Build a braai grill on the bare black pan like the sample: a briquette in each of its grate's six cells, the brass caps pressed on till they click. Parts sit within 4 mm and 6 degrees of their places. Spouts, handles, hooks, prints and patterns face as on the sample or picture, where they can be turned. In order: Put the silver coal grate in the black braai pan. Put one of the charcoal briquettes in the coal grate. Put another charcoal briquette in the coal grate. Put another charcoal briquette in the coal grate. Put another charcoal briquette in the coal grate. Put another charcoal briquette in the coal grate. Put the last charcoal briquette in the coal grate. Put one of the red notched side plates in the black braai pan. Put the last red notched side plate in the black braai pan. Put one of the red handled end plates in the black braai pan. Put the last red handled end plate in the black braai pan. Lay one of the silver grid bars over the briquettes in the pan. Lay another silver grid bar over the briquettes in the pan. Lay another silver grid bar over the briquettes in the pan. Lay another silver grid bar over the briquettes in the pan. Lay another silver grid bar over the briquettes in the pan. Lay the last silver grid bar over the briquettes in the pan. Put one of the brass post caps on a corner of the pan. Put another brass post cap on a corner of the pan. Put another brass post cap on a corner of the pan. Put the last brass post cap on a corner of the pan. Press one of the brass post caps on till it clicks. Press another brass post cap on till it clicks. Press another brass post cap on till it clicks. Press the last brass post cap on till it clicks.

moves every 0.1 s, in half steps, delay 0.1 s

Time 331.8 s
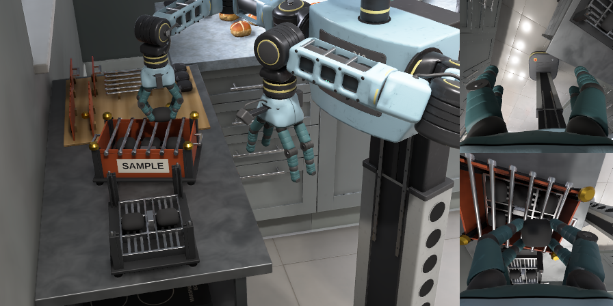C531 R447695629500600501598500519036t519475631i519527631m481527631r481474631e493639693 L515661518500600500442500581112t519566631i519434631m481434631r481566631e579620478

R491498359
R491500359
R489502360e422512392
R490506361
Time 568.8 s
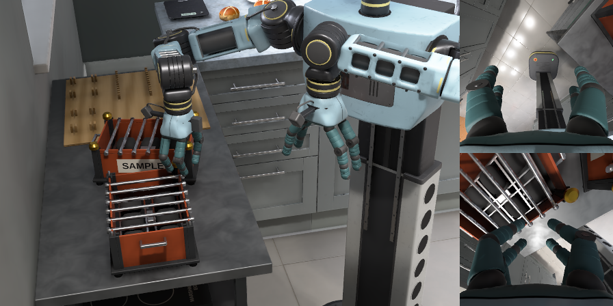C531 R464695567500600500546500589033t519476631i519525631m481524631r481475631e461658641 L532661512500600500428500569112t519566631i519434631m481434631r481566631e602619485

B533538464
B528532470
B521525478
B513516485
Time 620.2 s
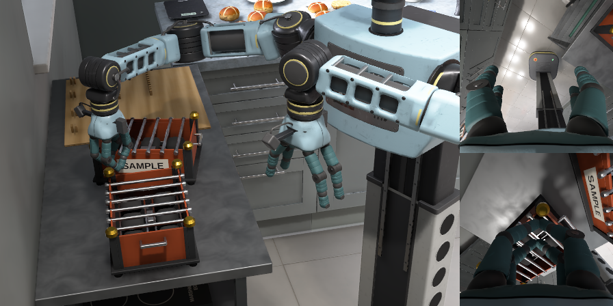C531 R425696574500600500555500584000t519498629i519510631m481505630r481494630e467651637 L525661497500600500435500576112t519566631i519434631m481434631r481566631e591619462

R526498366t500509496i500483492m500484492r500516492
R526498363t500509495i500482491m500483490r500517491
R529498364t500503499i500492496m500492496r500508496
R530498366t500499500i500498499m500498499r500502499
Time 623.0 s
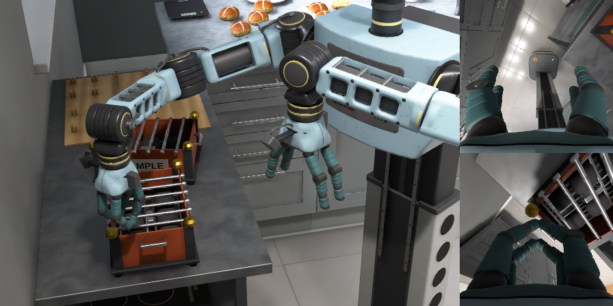C531 R439696522499600500555500584000t519498630i519510631m481505630r481494630e467652594 L524661497500600500435500576112t519566631i519434631m481434631r481566631e592619462

Rt500508496i500484493m500485493r500515493
Rt500509496i500483492m500484492r500516492
Rt500505498i500488495m500489495r500511495
R503498501t500499500i500497499m500498499r500502499
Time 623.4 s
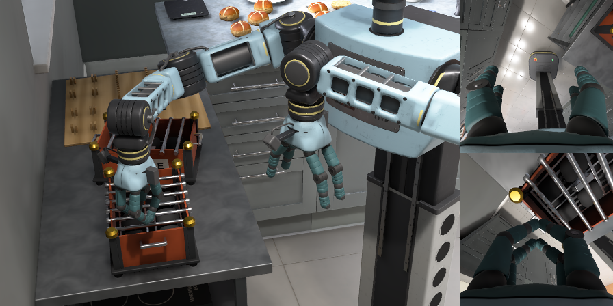C531 R446696524500600500555500584000t519499630i519509631m481505630r481494630e466653597 L524661497500600500435500576112t519566631i519434631m481434631r481566631e591619462

R504498503
R512498505i500497498
R524500508m500497498
R540500509
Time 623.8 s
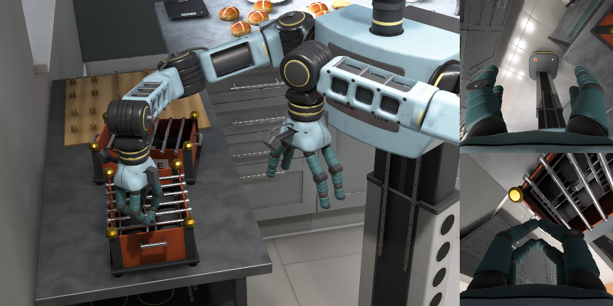C531 R447696524500600500555500584000t519497630i519510631m481506631r481493631e466654597 L525661497500600500435500576112t519566631i519434631m481434631r481566631e592619462

R555498510
R555498510
R548498511
R560500512
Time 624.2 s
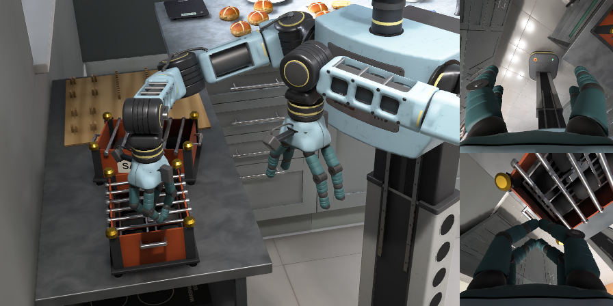C531 R455696526499600500555500584000t519497630i519510630m481506630r481493630e466655601 L525661497500600500435500576112t519566631i519434631m481434631r481566631e592619462

R587500516e497502517
R597506518e496498518
R587514516
R560522512
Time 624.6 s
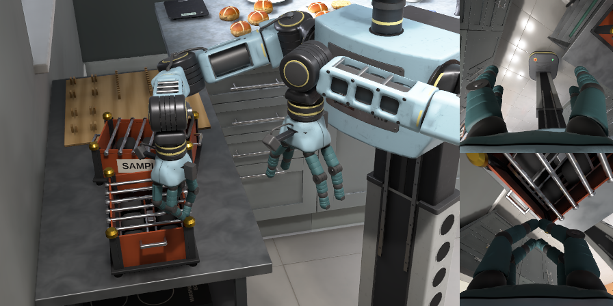C531 R466696528499600500555500584000t519497630i519510630m481506630r481493630e465656603 L524661497500600500435500576112t519566631i519434631m481434631r481566631e592619462

R533528508
R513528504499500498500t500502500i500496499
R504524503
R501522502
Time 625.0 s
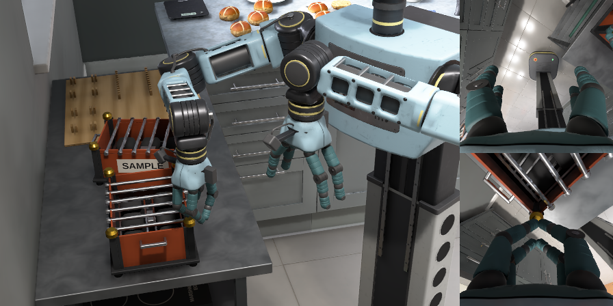C531 R473701529500600500555500584000t519497630i519510631m481506630r481493630e465658604 L525661497500600500435500576112t519566631i519434631m481434631r481566631e591619462

R503524501t500502499i500495498m500496498r500504498
R504526503t500510494i500481490m500482490r500518490
Rt500518489i500469480m500471480r500529480
R502524504t500519488i500468478m500469478r500530478
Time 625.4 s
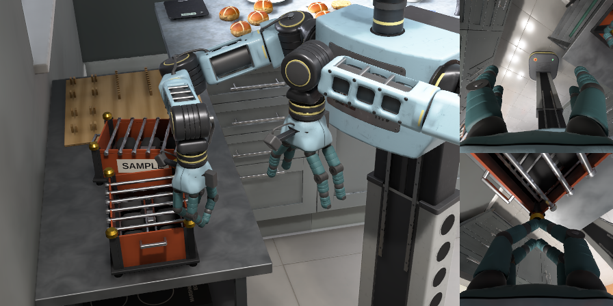C531 R473702529499600500555501584000t519498628i519510630m481505630r481494630e466658604 L525661497500600500435500576112t519566631i519434631m481434631r481566631e591619462

Rt500515492i500473484m500475484r500525484
Rt500511495i500479489m500480489r500519489
Rt500507498i500485493m500486493r500514493
R501516502t500504499i500488495m500489495r500511495
R501502502t500491503i500501500m500503500r500497500
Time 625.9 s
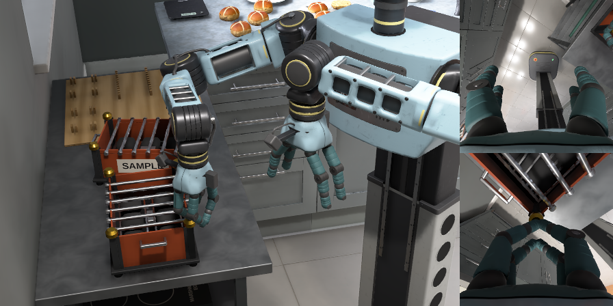C531 R473702529499600500555501584000t519500628i519510630m481505630r481494630e466658604 L525661497500600500435500576112t519566631i519434631m481434631r481566631e591620462

R499482503t500472505i500521502m500525502r500475502
R494460501499498498500t500461504i500532501m500533502r500466502
R483440497499492498500t500462502i500530501m500533501r500467501
R463438494500482500500m500521499
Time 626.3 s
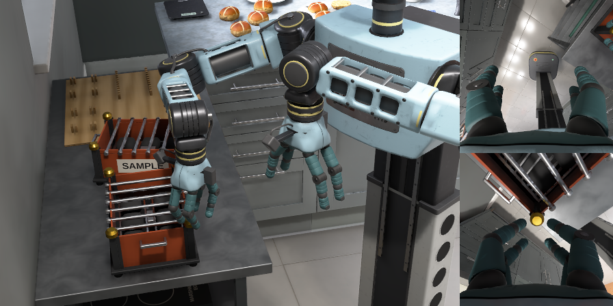C531 R472698529500600500554500584053t519465632i519534632m481532633r481467632e465656604 L524661497500600500435500576112t519566631i519434631m481434631r481566631e591620462

R441442490500474500500t500491499
R418446484500466500500
R404448479500460500500
R399448478500458500500
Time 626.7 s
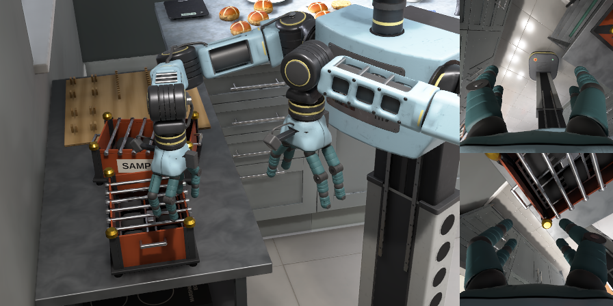C531 R462689526500600500541500591070t519456631i519543632m481542631r481458631e465652602 L525661497500600500435500576112t519566631i519434631m481434631r481566631e592619462

R400448479499458503500
R409450484499460503500t500501500
R423458486499466503500
R441468490499474503500
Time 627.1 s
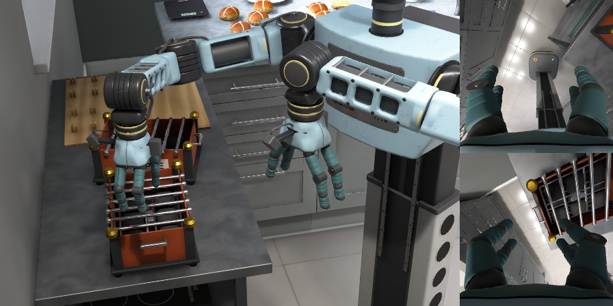C531 R446681523501600500518499598070t519457631i519543632m481543631r481457631e465645595 L525661497500600500435500576112t519566631i519434631m481434631r481566631e591619462

R461478493499482503500
R479486498
R491494500
hold
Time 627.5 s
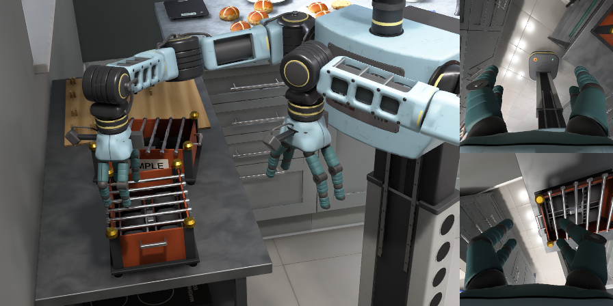C531 R439678521500600500508500600069t519457631i519543632m481543631r481457631e467641591 L525661497500600500435500576112t519566631i519434631m481434631r481566631e592619462

hold
hold
hold
hold
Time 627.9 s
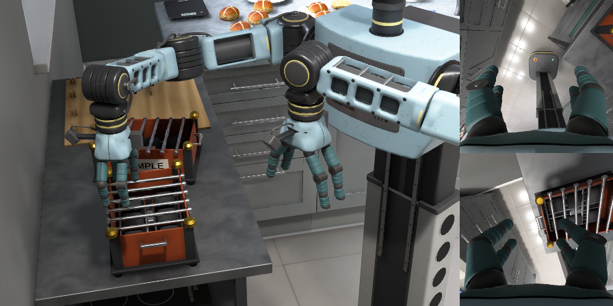C531 R438677521500600500508500600069t519457631i519543632m481543631r481457631e467640591 L525661497500600500435500576112t519566631i519434631m481434631r481566631e592619462

hold
hold
R502500504
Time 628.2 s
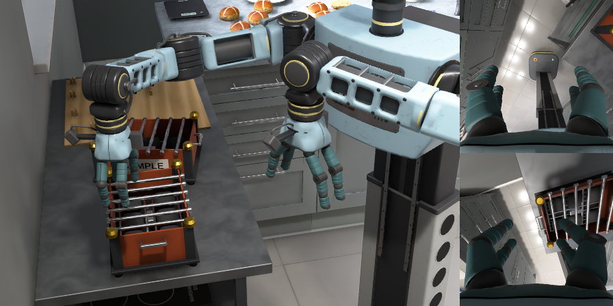C531 R438678521500600500508500600069t519457631i519543632m481543631r481457631e467641591 L525661497500600500435500576112t519566631i519434631m481434631r481566631e592619462

done
